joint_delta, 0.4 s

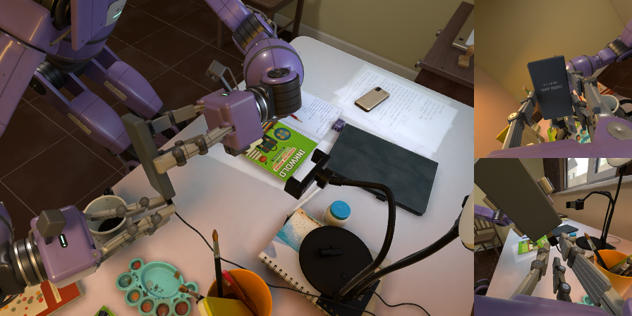R joints 13 52 52 93 130 -85 130, 470 -458 940, 56 81 -16, 76 -58 -30, 13. L joints 98 7 -43 71 124 -55 84, 457 -412 1026, -50 -87 0, -75 44 -49, 65. Torso joints 307. Camera 659 -656 1406, -19 59 -78, 92 38 6

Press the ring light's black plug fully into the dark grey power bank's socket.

R495499522523469511455487 L499499500499499502497490
